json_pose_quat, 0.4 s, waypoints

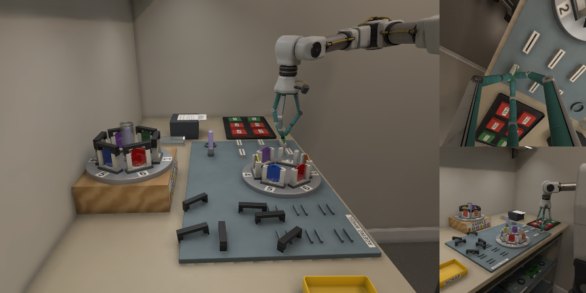R 432 -453 60, 0 0 -100, 100 3 0, 7, tips 0 -8 200, 9 6 199, -10 6 200. Base. Camera 679 570 414, -2 -93 -37, -100 2 0
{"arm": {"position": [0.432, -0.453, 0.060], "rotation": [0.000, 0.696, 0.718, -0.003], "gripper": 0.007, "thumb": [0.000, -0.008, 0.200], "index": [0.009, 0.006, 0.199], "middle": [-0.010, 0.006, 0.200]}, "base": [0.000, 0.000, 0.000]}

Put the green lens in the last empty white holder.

{"arm": {"gripper": 0.000, "thumb": [0.000, 0.004, 0.196], "index": [-0.002, -0.001, 0.196], "middle": [0.002, -0.001, 0.196]}}
